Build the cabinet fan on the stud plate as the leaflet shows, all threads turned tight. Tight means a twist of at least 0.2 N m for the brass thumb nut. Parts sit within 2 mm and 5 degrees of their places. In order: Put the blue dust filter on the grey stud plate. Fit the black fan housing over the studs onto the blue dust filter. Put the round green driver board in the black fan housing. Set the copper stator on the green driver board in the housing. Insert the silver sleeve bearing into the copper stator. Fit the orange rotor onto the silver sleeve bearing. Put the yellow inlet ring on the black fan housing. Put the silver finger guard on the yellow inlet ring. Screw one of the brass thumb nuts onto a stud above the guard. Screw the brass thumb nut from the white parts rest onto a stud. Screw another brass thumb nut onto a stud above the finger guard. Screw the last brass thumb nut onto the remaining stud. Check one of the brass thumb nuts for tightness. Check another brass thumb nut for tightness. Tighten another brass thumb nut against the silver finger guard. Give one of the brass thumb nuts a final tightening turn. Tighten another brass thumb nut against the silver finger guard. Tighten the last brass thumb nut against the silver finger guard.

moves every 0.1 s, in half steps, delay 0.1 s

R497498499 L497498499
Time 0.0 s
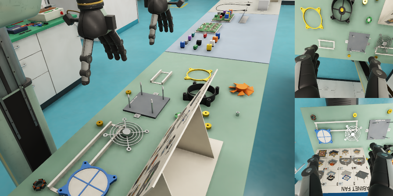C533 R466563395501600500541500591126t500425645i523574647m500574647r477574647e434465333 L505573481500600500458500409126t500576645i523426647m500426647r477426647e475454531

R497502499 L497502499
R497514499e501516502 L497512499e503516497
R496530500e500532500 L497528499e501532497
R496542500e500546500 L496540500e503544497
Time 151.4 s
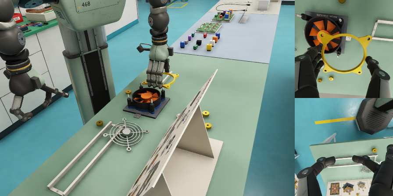C533 R408600398500600500547500588039t500471629i523602629m500527631r477601631e339515410 L503614469500600500546500589115t500567646i523437647m500434647r477438647e558513511

L436498437498504501500
L458508459
L483516485
L497512499
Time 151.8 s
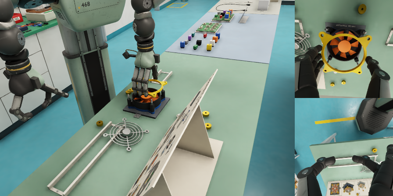C533 R408600397500600500547500588039t500471629i523602629m500527631r477601631e339515410 L491616457500600499548500588115t500567646i523437647m500434646r477438647e548514496

hold
hold
hold
hold
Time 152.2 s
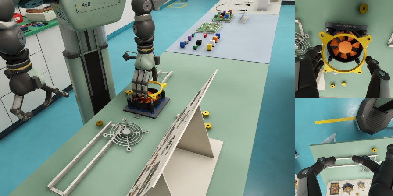C533 R408600398500600500547500588039t500471629i523602629m500527631r477601631e339515410 L491617457500600499548501588115t500567646i523437647m500434646r477438647e547515495

hold
L501498504m500507502
L502498506
hold
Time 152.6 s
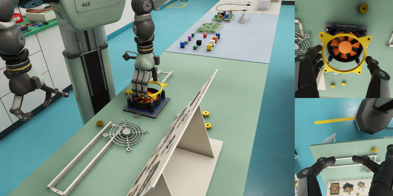C533 R408600398500600500547500588039t500471629i523602629m500527631r477601631e339515410 L491617457500600499548501588115t500567646i523437647m500434647r477438647e548515496

hold
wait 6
L494500507502500499500
L490504508
L489504509502500499500
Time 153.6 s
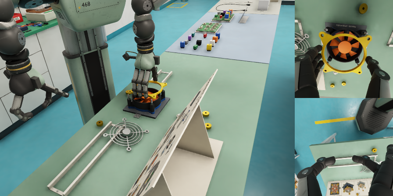C533 R408600398500600500547500588039t500471629i523602629m500527631r477601631e339515410 L491617458500600499548500588115t500567646i523437647m500434647r477438647e547515495

L490504508502500499500
L494504507502502499500
L498506505
L499508503
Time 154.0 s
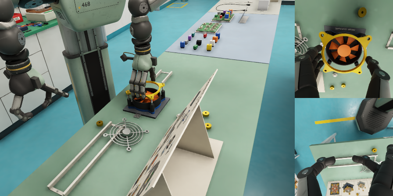C533 R408600398500600500547500588039t500471629i523602629m500527631r477601631e339515410 L489618459501600501548499588115t500567646i523437647m500434647r477438647e546516494

L501508502
L501508504
L500508504
hold
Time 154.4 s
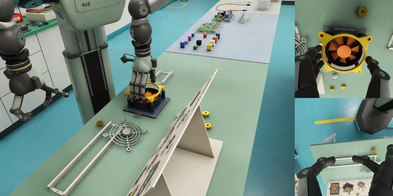C533 R408600398500600500547500588039t500471629i523602629m500527631r477601631e339515410 L489620459501600501548499587115t500567646i523437647m500434647r477438647e546518493

hold
hold
L501500502500500500500
L501498502
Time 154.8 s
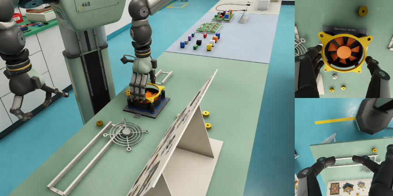C533 R408600398500600500547500588039t500471629i523602629m500527631r477601631e339515410 L489621459501600501548499588115t500567646i523437647m500434647r477438647e546518493

L499492503
L499486503
L501484504
L501486504
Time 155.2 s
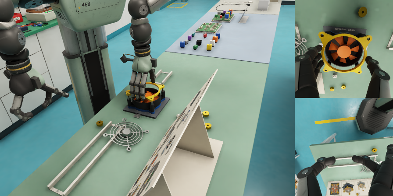C533 R408600398500600500547500588039t500471629i523602629m500527631r477601631e339515410 L489619459501600501548499588115t500567646i523437647m500434647r477438647e546518493

hold
hold
hold
L506496500499500496500
L511494496497500493500
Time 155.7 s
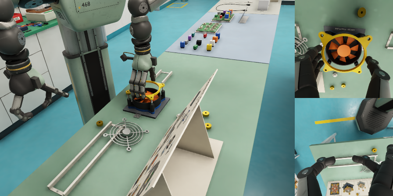C533 R408600398500600500547500588039t500471629i523602629m500527631r477601631e339515410 L489618459501600501548499588115t500567646i523437647m500434647r477438647e546517494

L513494495495500493500e488480492
L511496496495500493500e491474493
hold
hold
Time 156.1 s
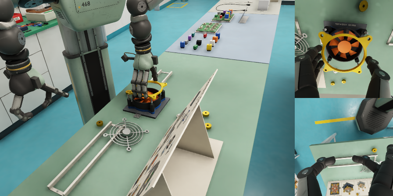C533 R408600398500600500547500588039t500471629i523602629m500527631r477601631e339515410 L491617457506600498548499588115t500567646i523437647m500434647r477438647e544513492

hold
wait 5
L496500506
L491502510501500502500
L489504511
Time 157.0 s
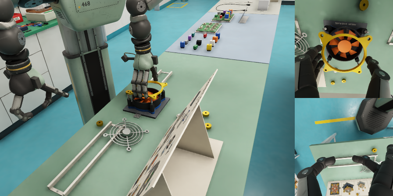C533 R408600398500600500547500588039t500471629i523602629m500527631r477601631e339515410 L491617458506600498548499588115t500567646i523437647m500434647r477438647e544513492

L490504508499500503500
L491504506499500503500
hold
L500504500
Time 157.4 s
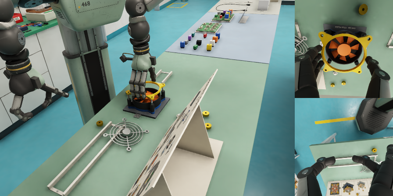C533 R408600398500600500547500588039t500471629i523602629m500527631r477601631e339515410 L489618459505600498548499588115t500567646i523437647m500434647r477438647e544514492

L502504499
L503502501
L504500505
L503500507
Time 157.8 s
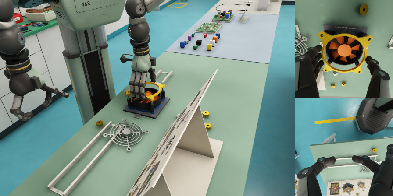C533 R408600398500600500547500588039t500471629i523602629m500527631r477601631e339515410 L489619458504600498548499588115t500567645i523437647m500434647r477438647e544514492

L499500509
L496500506
L494500502
L494500500
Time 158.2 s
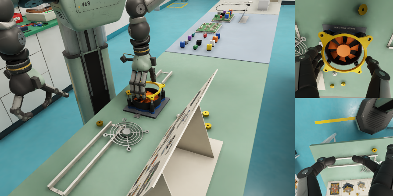C533 R408600398500600500547500588039t500471629i523602629m500527631r477601631e339515410 L489619459504600498548499588115t500568645i523437647m500434647r477438647e544515492

L496500500
L501500502
L505500502
L507500506
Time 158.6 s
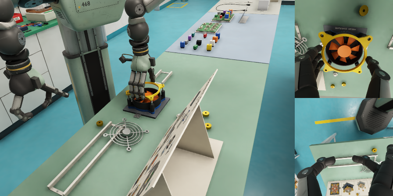C533 R408600398500600500547500588039t500471629i523602629m500527631r477601631e339515410 L488619459504600498548500588115t500568645i523437647m500434647r477438647e544515492

L507500506
L505500502
L503500501
L501500502
